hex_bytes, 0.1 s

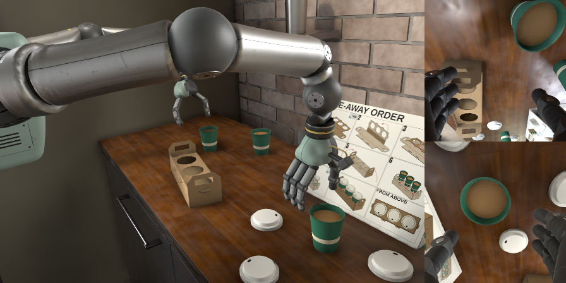R 205 410 696, -2 100 8, -89 2 -46, 98, tips 0 -59 145, 23 57 147, 0 57 147, -23 57 146. L -105 380 1271, 20 94 -27, 94 -11 31, 97, tips 0 58 145, 23 -57 147, 0 -56 146, -23 -56 146. Base. Camera 1452, -3 36 93, 100 8 0

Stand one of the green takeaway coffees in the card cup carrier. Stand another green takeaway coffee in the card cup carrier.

87D7BC84F7F384D89D37F80080080080080080080080080080080080082C83A7FA7F783071539B800800800800800800800800800800800800800800800
